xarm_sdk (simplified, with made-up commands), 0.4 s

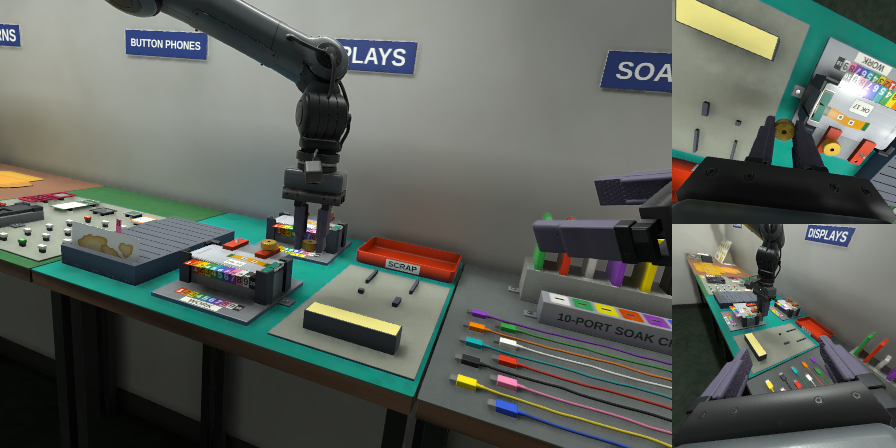R 173 -89 250, 68 68 -26, 72 -58 38, 94. L 378 247 101, 0 0 -100, -9 100 0, 26. Base. Camera -270 28 316, 93 26 -25, 29 -95 10
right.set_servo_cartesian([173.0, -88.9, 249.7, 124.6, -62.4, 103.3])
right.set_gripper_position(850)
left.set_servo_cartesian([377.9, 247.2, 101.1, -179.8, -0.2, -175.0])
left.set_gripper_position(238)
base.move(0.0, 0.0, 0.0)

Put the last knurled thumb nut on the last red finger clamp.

right.set_servo_cartesian([173.1, -88.8, 249.7, 124.6, -62.4, 103.3])
left.set_servo_cartesian([396.8, 341.6, 111.0, -180.1, 0.0, -170.7])
left.set_gripper_position(3)
